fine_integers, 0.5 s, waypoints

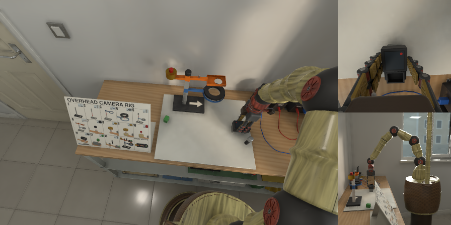R 575 -2 899, 0 0 -100, 96 26 0, 55. Camera 42 216 1730, 48 19 -86, 36 -93 0
57522,-220,89945,19067,24943,45,5549

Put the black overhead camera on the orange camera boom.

57771,1928,99212,19030,24889,89,4306
